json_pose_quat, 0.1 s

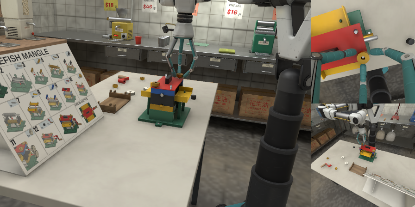R 356 -240 156, 0 0 -100, -98 -17 1, 33, tips 0 -23 200, 20 12 200, -20 11 199. Base. Camera 823 756 413, -33 -88 -34, -94 33 6
{"arm": {"position": [0.356, -0.240, 0.156], "rotation": [0.002, 0.766, -0.643, -0.001], "gripper": 0.033, "thumb": [0.000, -0.023, 0.200], "index": [0.020, 0.012, 0.200], "middle": [-0.020, 0.011, 0.199]}, "base": [0.000, 0.000, 0.000]}

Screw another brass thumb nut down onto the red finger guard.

{"arm": {"rotation": [0.002, 0.922, -0.387, -0.001], "thumb": [0.000, -0.022, 0.200]}}
